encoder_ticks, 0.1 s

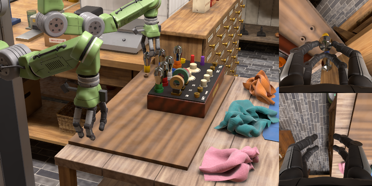R joints 10 -23 95 43 114 154 14, 472 -269 169, 0 0 -100, 0 100 0, 40, tips 18 -28 146, 18 28 146, -18 28 146, -18 -28 146. L joints 53 -6 71 44 54 -139 -45, 351 561 100, 0 0 -100, -71 71 0, 31, tips 19 23 146, 18 -24 146, -18 -5 145, -18 5 145. Torso joints 759. Base. Camera 1019 -1263 821, -33 84 -43, 93 37 0
2167,1787,3131,2537,3350,3804,2208,40,18,-28,146,18,28,146,-18,28,146,-18,-28,146,2656,1981,2852,2548,2658,463,1538,31,19,23,146,18,-24,146,-18,-5,145,-18,5,145,759,0,0,2048

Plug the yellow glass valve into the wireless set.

2167,1787,3131,2537,3350,3804,2208,40,18,-28,146,18,28,147,-18,28,147,-18,-28,147,2657,1982,2853,2547,2659,461,1539,15,19,-16,123,18,28,109,-18,40,103,-18,-40,102,759,0,0,2048
